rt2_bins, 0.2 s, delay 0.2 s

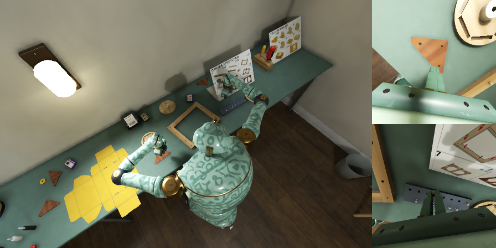R 538 -487 878, 0 -1 -100, 48 -88 1, 7. L 415 189 855, 0 1 -100, 68 -74 -1, 0. Base. Camera -107 198 1999, 47 -21 -86, -53 -84 -9

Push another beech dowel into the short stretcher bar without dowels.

0 141 164 128 129 128 137 255 128 128 128 128 128 128 255 128 128 128
